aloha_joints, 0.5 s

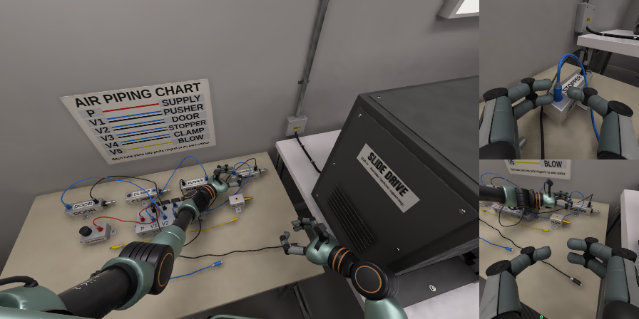R joints -30 8 129 50 -55 39, 394 -114 171, 61 61 -50, 71 -71 0, 21, tips 0 -20 130, 12 19 130, -12 19 131. L joints 25 -3 37 113 -33 -36, 685 82 55, 82 -53 -20, -54 -84 0, 19, tips 0 20 131, 12 -17 130, -12 -15 129. Torso joints 810. Base. Camera 128 6 770, 66 7 -75, 10 -100 0
[0.428, -0.052, 0.638, 1.965, -0.573, -0.635, 0.15, 0.000, 0.020, 0.131, 0.012, -0.017, 0.130, -0.012, -0.015, 0.129, -0.531, 0.134, 2.258, 0.871, -0.952, 0.676, 0.17, 0.000, -0.020, 0.130, 0.012, 0.019, 0.130, -0.012, 0.019, 0.131, 0.810, 0.000, 0.000, 0.000]

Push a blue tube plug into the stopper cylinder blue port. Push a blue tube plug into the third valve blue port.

[0.392, -0.044, 0.696, 1.921, -0.565, -0.578, 0.18, 0.000, 0.020, 0.130, 0.012, -0.019, 0.131, -0.012, -0.024, 0.131, -0.528, 0.132, 2.257, 0.869, -0.955, 0.677, 0.17, 0.000, -0.020, 0.129, 0.012, 0.019, 0.130, -0.012, 0.019, 0.131, 0.810, 0.000, 0.000, 0.000]
